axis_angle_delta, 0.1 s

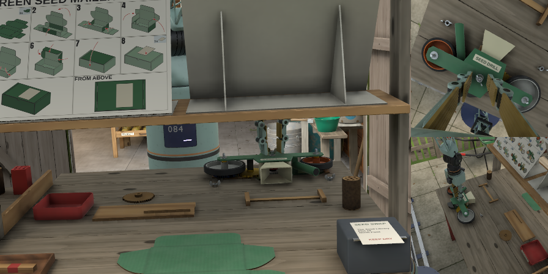R 570 315 942, 0 0 -100, 33 -94 0, 41. Camera 2398 171 1363, -98 -3 -21, -2 100 -5

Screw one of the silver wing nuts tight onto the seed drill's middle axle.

position: 0.0 0.0 0.0; rotation: 0.01 0.00 1.00 0.6
